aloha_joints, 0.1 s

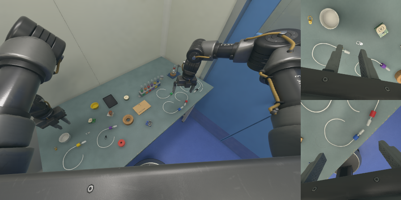R joints 99 27 -114 86 -71 9 148, 580 -250 197, 0 0 -100, 0 -100 0, 110. L joints 103 2 122 116 55 -1 -163, 388 485 162, 0 0 -100, 65 -76 0, 34. Torso joints 827. Base. Camera 125 -4 714, 60 -3 -80, -5 -100 0
[1.797, 0.037, 2.129, 2.021, 0.968, -0.025, -2.845, 0.31, 1.725, 0.473, -1.989, 1.494, -1.234, 0.164, 2.591, 1.00, 0.827, 0.000, 0.000, 0.000]

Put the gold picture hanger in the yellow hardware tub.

[1.731, 0.184, 2.103, 1.994, 0.992, -0.071, -2.966, 0.31, 1.725, 0.473, -1.989, 1.493, -1.235, 0.164, 2.590, 1.00, 0.826, 0.000, 0.000, 0.000]
